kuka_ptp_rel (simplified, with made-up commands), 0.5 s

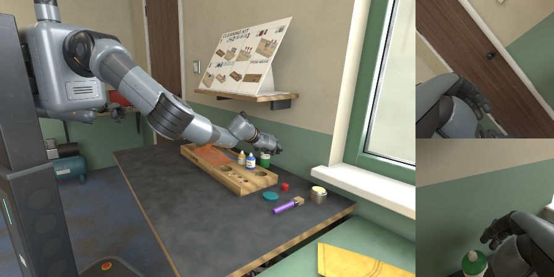R joints -4 59 -19 87 3 -31 127, 586 -532 89, 62 26 -74, 39 -92 0, 59, tips 16 9 124, 27 84 125, 6 85 124, -13 40 67. L joints -20 56 -36 135 -42 -69 91, 432 262 164, 47 18 -86, -81 -30 -50, 25, tips 17 -26 123, 25 -67 124, 6 -67 124, -14 -67 121. Torso joints 728. Camera -308 -841 417, 79 54 -29, 56 -83 -1

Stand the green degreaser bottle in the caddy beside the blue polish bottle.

R: PTP_REL {A1 3.53, A2 -3.71, A3 -1.65, A4 -4.66, A5 -1.99, A6 0.85, A7 -0.76}
R: GRIP(59.1)
L: GRIP(24.8)
